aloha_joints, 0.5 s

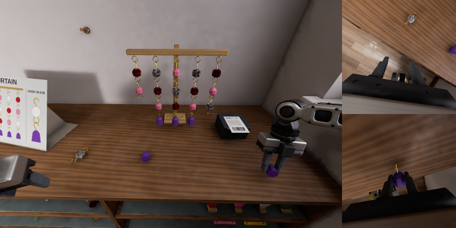R joints 18 94 -37 108 99 -83 -138, 276 -434 831, -25 13 -96, -47 -88 0, 29. L joints 65 67 -59 136 71 -93 -116, 376 241 931, 34 0 -94, 1 -100 0, 56. Torso joints 359. Base. Head -18 35. Camera 123 -27 1249, 78 -25 -58, -31 -95 0
[1.142, 1.176, -1.036, 2.376, 1.234, -1.631, -2.022, 0.51, 0.317, 1.648, -0.650, 1.891, 1.734, -1.441, -2.411, 0.26, 0.359, 0.000, 0.000, 0.000, -0.313, 0.615]

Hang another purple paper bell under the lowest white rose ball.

[1.142, 1.176, -1.036, 2.376, 1.235, -1.630, -2.022, 0.51, 0.346, 1.481, -0.594, 2.206, 1.006, -1.261, -1.979, 0.24, 0.358, 0.000, 0.000, 0.000, -0.313, 0.615]
